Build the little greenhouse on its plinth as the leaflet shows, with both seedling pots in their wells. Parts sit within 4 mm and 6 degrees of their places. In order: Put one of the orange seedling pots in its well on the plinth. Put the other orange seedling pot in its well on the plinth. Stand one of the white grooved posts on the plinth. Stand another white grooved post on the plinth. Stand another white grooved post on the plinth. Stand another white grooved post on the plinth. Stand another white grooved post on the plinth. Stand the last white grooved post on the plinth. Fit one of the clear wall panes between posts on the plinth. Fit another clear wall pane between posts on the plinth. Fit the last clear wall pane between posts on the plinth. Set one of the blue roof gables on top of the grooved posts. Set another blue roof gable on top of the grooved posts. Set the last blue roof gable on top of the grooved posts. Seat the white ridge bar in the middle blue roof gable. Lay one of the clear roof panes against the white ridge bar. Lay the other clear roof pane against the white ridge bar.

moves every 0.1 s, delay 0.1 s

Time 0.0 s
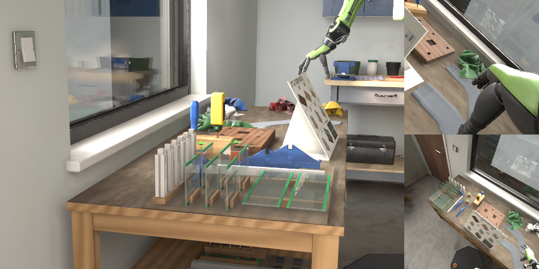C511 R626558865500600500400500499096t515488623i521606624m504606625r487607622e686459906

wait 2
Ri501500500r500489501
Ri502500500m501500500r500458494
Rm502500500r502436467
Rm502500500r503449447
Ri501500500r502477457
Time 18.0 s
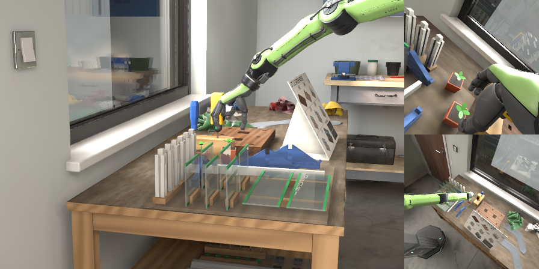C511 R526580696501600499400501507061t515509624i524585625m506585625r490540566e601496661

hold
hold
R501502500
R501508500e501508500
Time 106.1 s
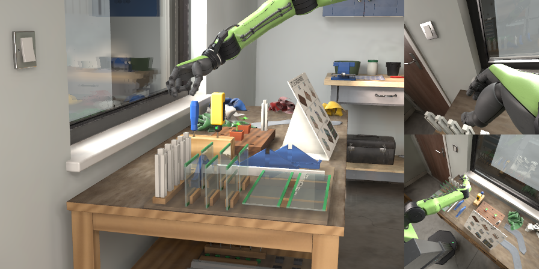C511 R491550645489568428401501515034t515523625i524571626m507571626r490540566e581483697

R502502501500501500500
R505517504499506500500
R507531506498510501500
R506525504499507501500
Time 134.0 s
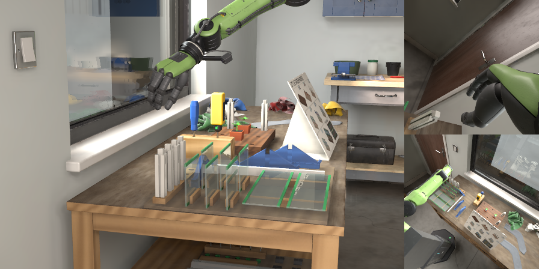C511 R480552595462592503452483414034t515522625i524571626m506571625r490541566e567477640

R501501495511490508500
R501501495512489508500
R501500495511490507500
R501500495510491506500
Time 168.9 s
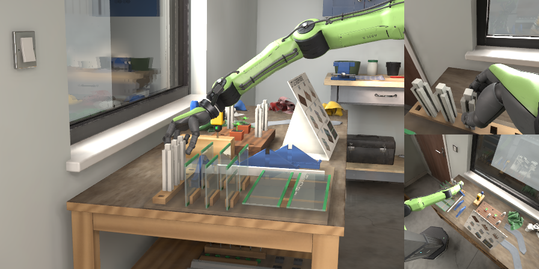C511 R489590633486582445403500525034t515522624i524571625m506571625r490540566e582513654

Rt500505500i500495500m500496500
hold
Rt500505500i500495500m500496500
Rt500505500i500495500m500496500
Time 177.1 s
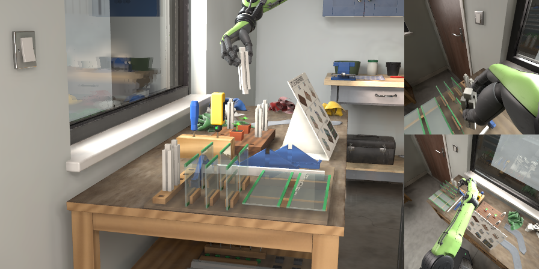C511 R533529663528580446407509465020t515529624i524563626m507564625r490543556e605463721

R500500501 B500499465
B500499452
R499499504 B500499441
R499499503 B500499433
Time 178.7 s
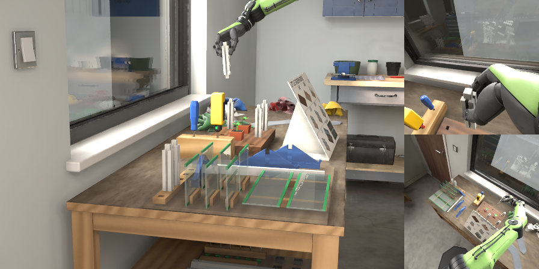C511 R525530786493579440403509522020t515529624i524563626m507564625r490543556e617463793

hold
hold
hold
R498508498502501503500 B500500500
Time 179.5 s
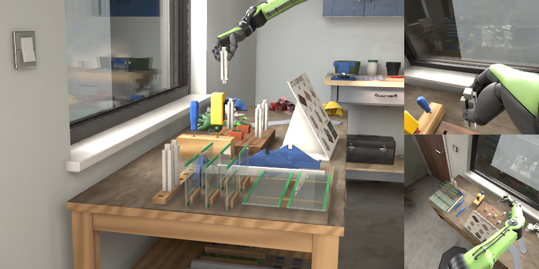C511 R523535783486581443403501526020t515529624i524563626m507564625r490543556e619466794

R500501499
R500499499
hold
hold
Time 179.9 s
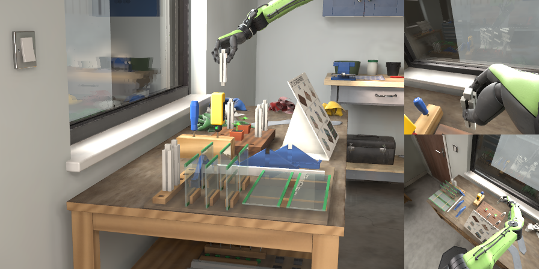C511 R523536783484581444404500527020t515529624i524563626m507564625r490543556e619466794

R500502500e500502500
R500508500e500508500
R501514500e500514500
R500519500e500518500
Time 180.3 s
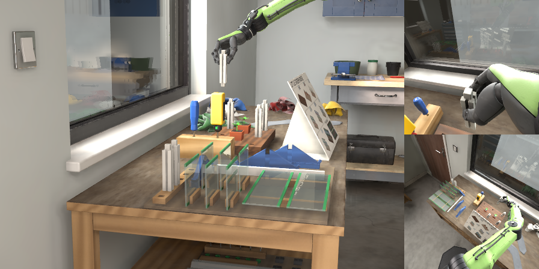C511 R523539783484581444404500527020t515529624i524563626m507564625r490543556e619469794

R500524500e501522500
R500527500e501524501
R499525500e501524501
R499524500e500523500
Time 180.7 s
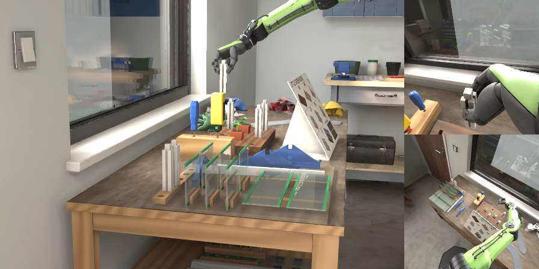C511 R523549783484581444404499527020t515529624i524563626m507564625r490543556e619480795

R499523500t500508498e500522500
R499524500e500522500
R499523500e500522500
R499524500e500522500
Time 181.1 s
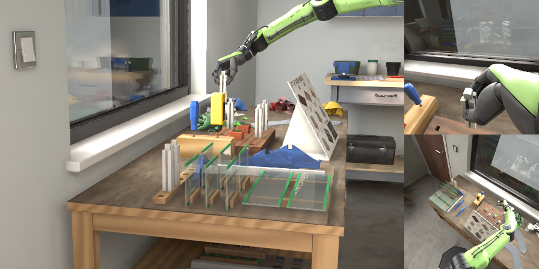C511 R523559783483581444404499527020t514529624i524563626m507564625r490543556e619490795

R499522500e500522500
R499523500e500522500
R499523500e500522500
R499523500e500522500
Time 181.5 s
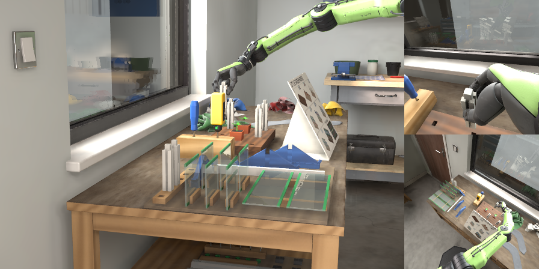C511 R523569783483581444404499527020t514529624i524563626m507564625r490543556e619500795

R499523500e500522500
R499522501e500522500
R499520501e499520499
R499514500e498517499
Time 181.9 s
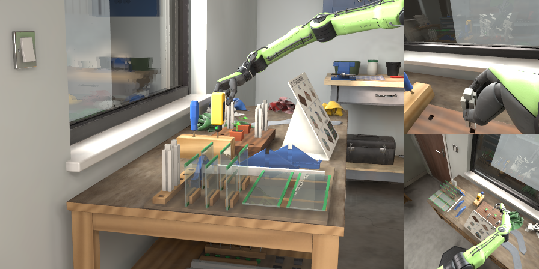C511 R523579783484581444404499527020t514529624i524563626m507564625r490543556e619509794

R499508500e499509499
hold
R501500499
hold
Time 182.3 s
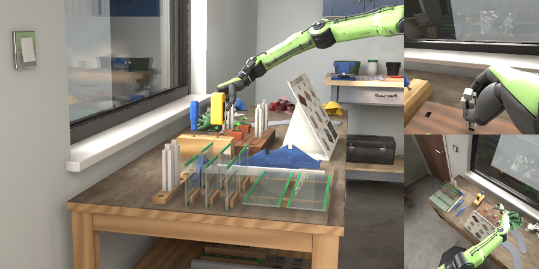C511 R523582783484581444404500527020t514529624i524563626m507564625r490543556e619512794

Rt502508498
hold
hold
R501500500501501499500
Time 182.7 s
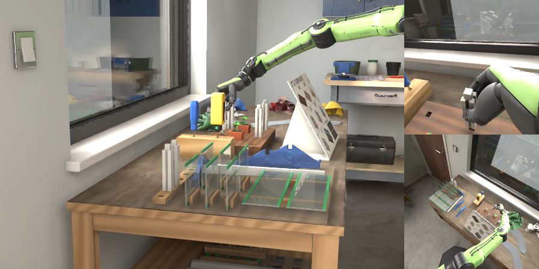C511 R523582783484581444404500527020t515529624i524563626m507564625r490543556e619512794

hold
hold
hold
hold
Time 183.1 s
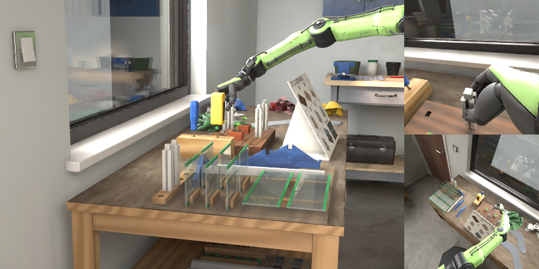C511 R523582783485582444404500527020t515529624i524563626m507564625r490543556e619511794

R501500500
R501501499
R500502499
R500503500
R500503500e500504500
R500504500e499504500
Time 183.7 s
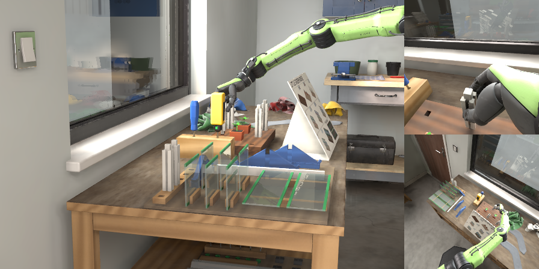C511 R523583783484582445404500528020t515529624i524563626m507564625r490543556e619512794

R500504500e499505499
R500504500e500504500
R501504500e500505500
R501504500e500504500
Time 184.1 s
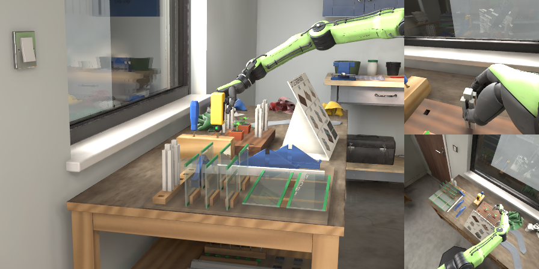C511 R523585783484582445404500527020t515529624i524563626m507564625r490543556e619514794

R501504500e500504500
R500504499e499504499
R500503499e499504499
R500502500e499502500
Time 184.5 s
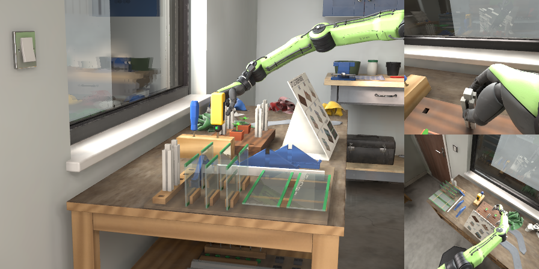C511 R523587783484582444404500527020t515529624i524563626m507564625r490543556e619516794

Re500502500
R501501500
hold
hold
Rt501506499i500496499m499498500
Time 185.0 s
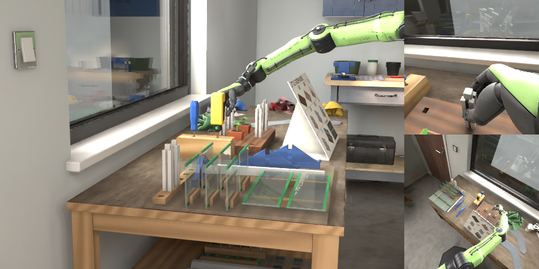C511 R523587783484582444404500527021t515528624i524563626m506564625r490543556e619517794

Rt500502500i500499500m500499500
Rt500499500i500501500m500501500
Rt500498500i500502500m500502500
Rt500497500i500503500m500504500
Rt500496500i500504500m500505500
Rt500496500i500506500r500498504
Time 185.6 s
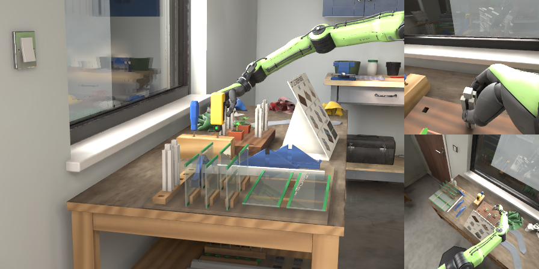C511 R523588783484582444404500527026t515526624i524566626m506567625r490543556e619517794

Rm500503500r500497506
Rr500497507
Rr500499506
hold
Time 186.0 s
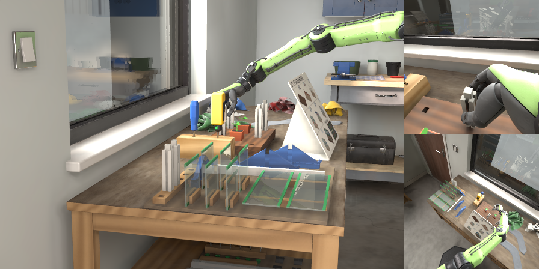C511 R523588783484582444404500527034t515523624i524571626m506571625r490540564e619517794

hold
R500498500
R500494500r500500501e499494499
R500487500e500487500
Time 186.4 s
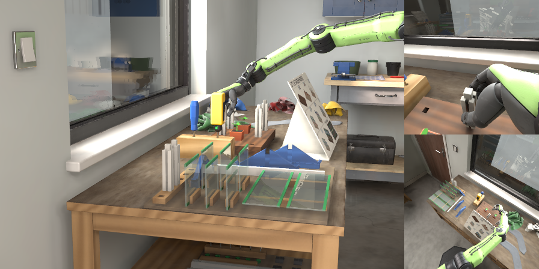C511 R523587783485582444404500527034t515523624i524571626m506571625r490540565e619516794

R501480500e500480500
R501475499e499476499
R501471499e498474498
R501473500e499475499
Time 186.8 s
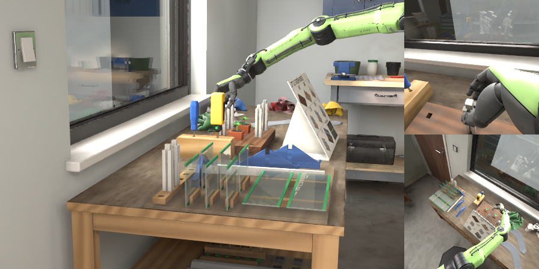C511 R523576783485582444404501527034t515523624i524571626m506571625r490540566e618506794

R502475500500501500500e499476499
R502477500e500477500
R502476499e500477500
R502476499e500477500
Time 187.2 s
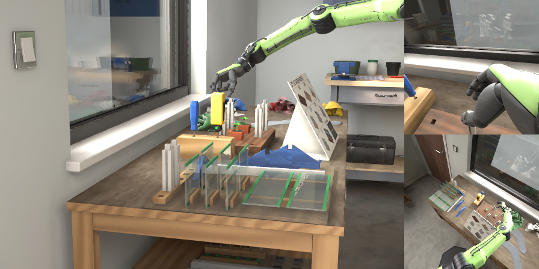C511 R523566783485582444404501527034t515523624i524571626m506571625r490540566e618496794

R502476499e500477500
R502476499e500477500
R502477499e500478500
R502478499e500478500
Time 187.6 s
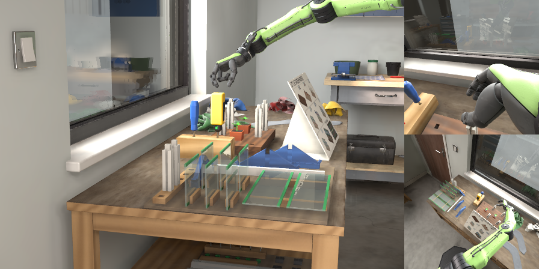C511 R523557783485582444404502527034t515523624i524571626m506571625r490540566e618488794

R502481500e501480501
R501486500e501484501
R501493500
hold
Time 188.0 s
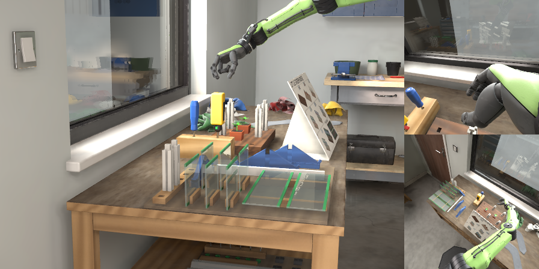C511 R523550783485582444404501528034t515523624i524571626m506571625r490540566e619479794

hold
hold
hold
hold
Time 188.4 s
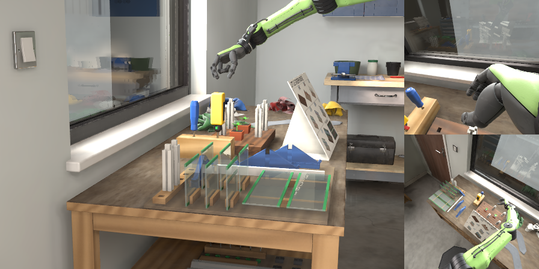C511 R523551783485582444404501528034t515523624i524571626m506571625r490540566e619479794

B504500503
B513500509
B524500517
B535501525
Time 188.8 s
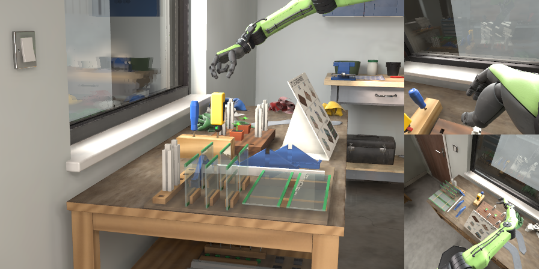C511 R520550776486581443403501526034t515523624i524571626m506571625r490540566e615480787

R498500494 B544501533
B552502538
R500500497 B559502542
B564503544
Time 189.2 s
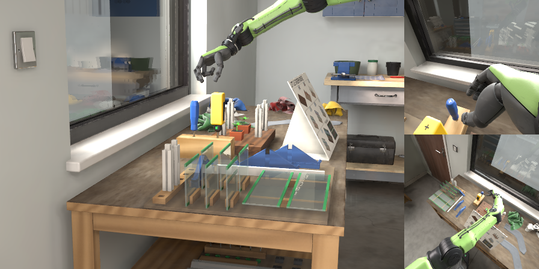C511 R505550732492582443401501515034t515523624i524571626m506571625r490540566e598479756

B566503545
B567503546
R501499499 B567503545
B565503544
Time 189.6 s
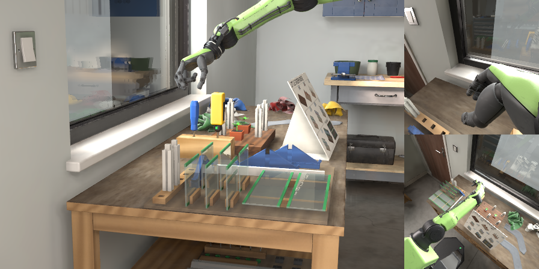C511 R493551676500582442400501501034t515523624i524571626m506571625r490540566e583479712

B561503541
B555502537
B546502531
B538501525
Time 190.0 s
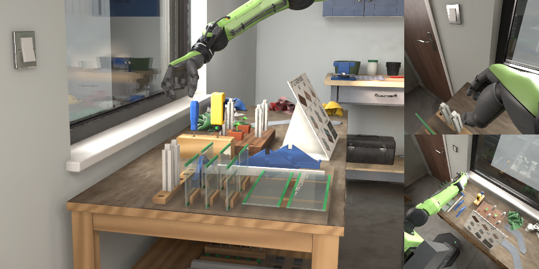C511 R490551627507582443401501490034t515523624i524571626m506571625r490540566e574479674

R501498504 B528501518
R500499505 B517501511
R500499504
hold
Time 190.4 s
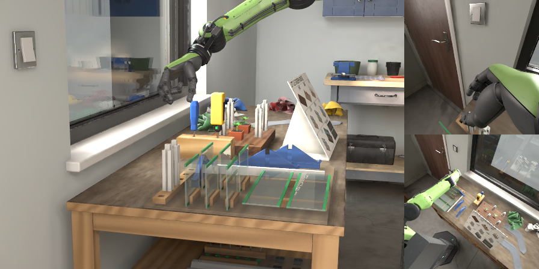C511 R490551611509582443401501486034t515523624i524571626m506571625r490540566e572479661

hold
hold
hold
hold
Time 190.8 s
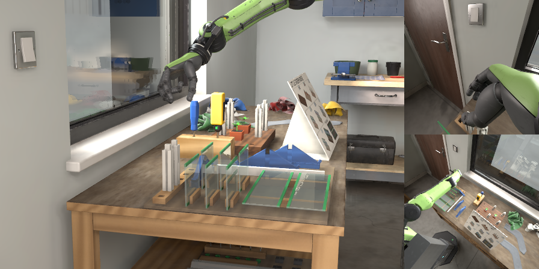C511 R490550613508582443401501486034t515523624i524571626m506571625r490540566e572479662

hold
hold
hold
hold
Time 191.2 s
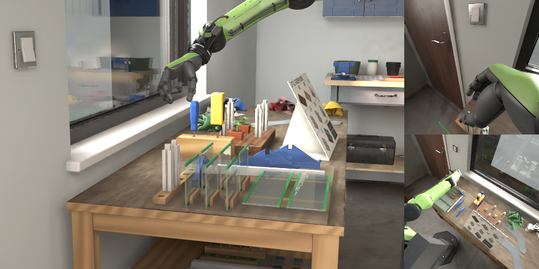C511 R490550613509582443401501486034t515523624i524571626m506571625r490540566e572479662

R500499498503497503500 B500500500
R500499497506494506500
R500499497508491508500
R500498497510489510500
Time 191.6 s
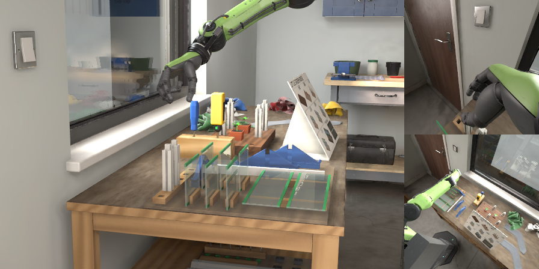C511 R490550612507586450403495478034t515523624i524571626m506571625r490540566e572478661

R499498496511489510500
R499498495511489510500
R499499496511489510500
R499498496511489510500
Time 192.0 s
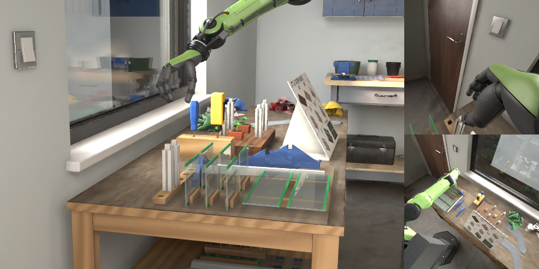C511 R489550611501593463408486463034t515523624i524571626m506571625r490540566e571476660

R499498496511488510500
R499498497510488510500
R499498497510489510500
R499498496511489510500
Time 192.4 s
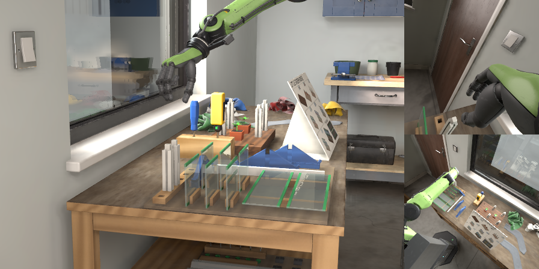C511 R488550610490597479420480443034t515523624i524571626m506571625r490540566e571474657

R499498496511489510500
R499498496511489509500
R499498496511489509500
R498498496511489510500
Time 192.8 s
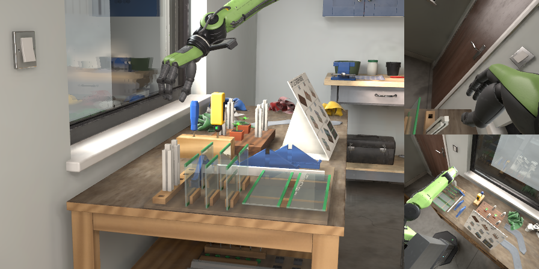C511 R487549609479597493434480427034t515523624i524571626m506571625r490540566e570471655

R498498497511489510500
R499497496511488509500
R499497495511488509500
R498497496511489509500
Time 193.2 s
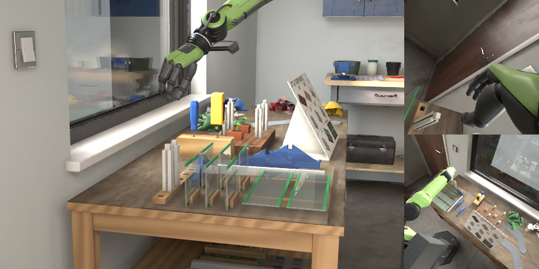C511 R485548608465594504451485414034t515523624i524571626m506571625r490540566e570470653

R498497496511489509500
R498497495511489509500
R499498495511489509500
R499498496510490508500
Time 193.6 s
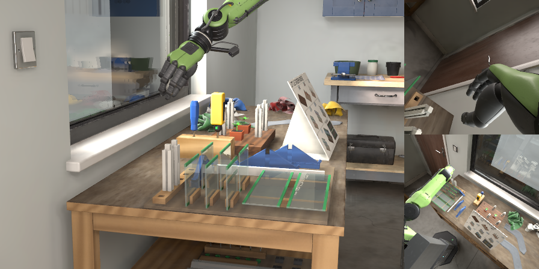C511 R484547607453587511465493407034t515523624i524571626m506571625r490540566e570468651

R499498497507493506500
R499498498504495504500
R500499499502498502500
hold
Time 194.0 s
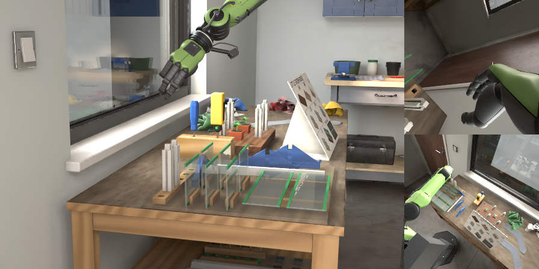C511 R483546605445582514475500403034t515523624i524571626m506571625r490540566e570467649

hold
hold
R500503500e500504500
R500510500e500510500
R500517500e500517500
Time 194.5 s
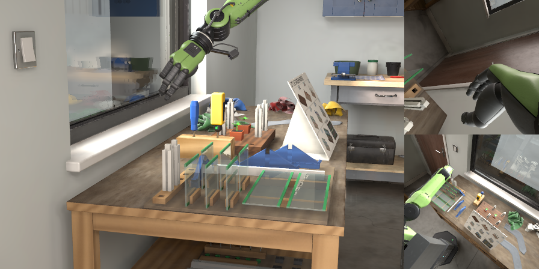C511 R483548605445582515474500403034t515523624i524571626m506571625r490540566e570469649

R500522500e500521500
R500527500e500523501
R500528500e500524502
R499526499500499500500e500523501
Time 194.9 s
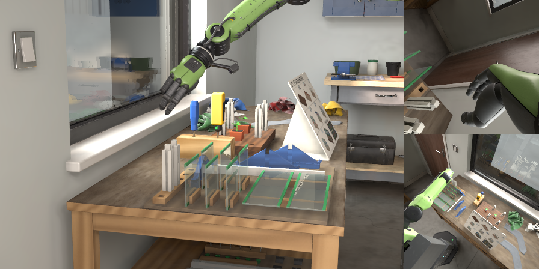C511 R484557606445582515474500403034t515523624i524571626m506571625r490540566e570476649

R498523499e500522500
R498523499e500522500
R498523499e500522500
R498524499e500522500
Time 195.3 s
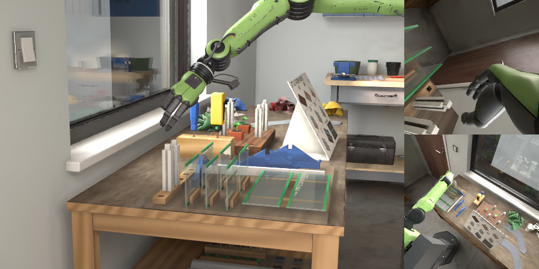C511 R484568606444582515474500403034t515523624i524571626m506571625r490540566e570489650

R498525499e500522500
R498524499e500522500
R498520499e500521499
R498514499e500517498
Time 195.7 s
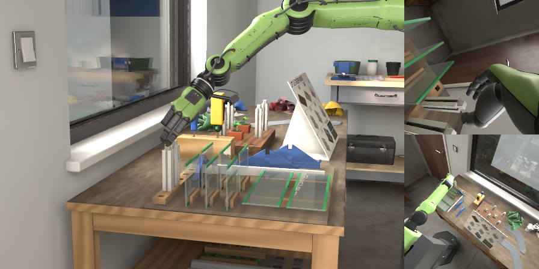C511 R483578606444582515474500403034t515523624i524571626m506571625r490540566e570499650

hold
hold
hold
hold
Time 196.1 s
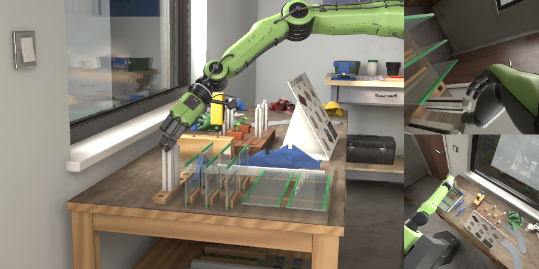C511 R483579605444582514475500403034t515523624i524571626m506571625r490540566e570501649

hold
R500501500
R500505500e500505500
R501512500e500513499
R500520500e500518500
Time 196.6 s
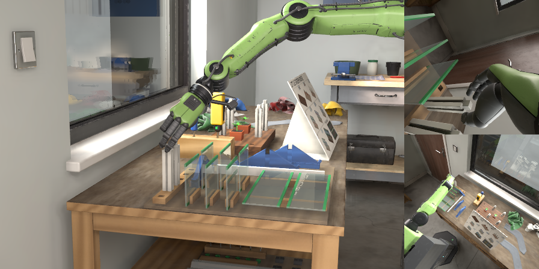C511 R483581605444582514475500403034t515523624i524571626m506571625r490540566e570503649

R500522500e500522500
R499519500e500520499
R500511500e500512499
hold
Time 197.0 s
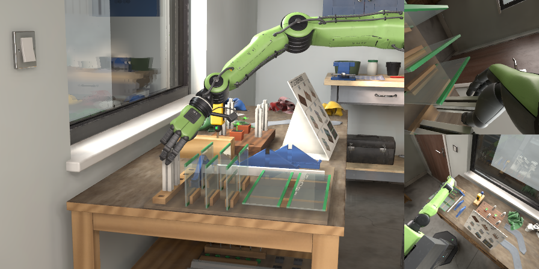C511 R483589605445582514475500403034t515523624i524571626m506571625r490540566e570511649

hold
hold
hold
Rt500504500i500494500m500496500
Rt500505500i500493500
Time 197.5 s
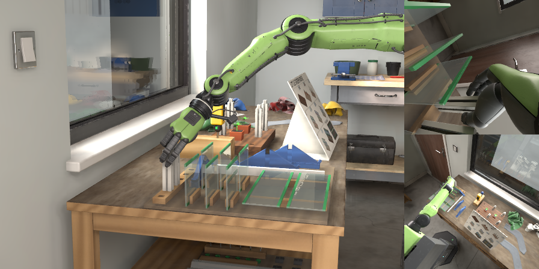C511 R483589605444582514475500403034t515523624i524571626m506571625r490540566e570511649

Rt500505500i500493499m500496500
Rt500504500i500493499m500495500
Rt500504500i500498500
Rt500504500i499499500m500495500
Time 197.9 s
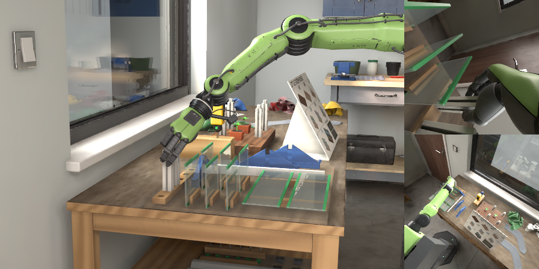C511 R483589605444582514475500403022t515528624i525564626m506565625r490540566e570511649

Rt500502499i499498499m500500499
Rt501506498i499495499m500498499r500501498
Rt501508497i499494498m500497498r500500497
R500501500r500500497
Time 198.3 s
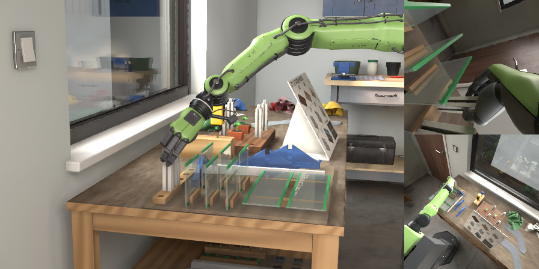C511 R483590605444582514475500403020t515529624i524564626m506564625r490541564e570511649

Rt501508498r500500497
Rt500506499i500497499m500499500r500500497
Rr500500497
Rr500501498
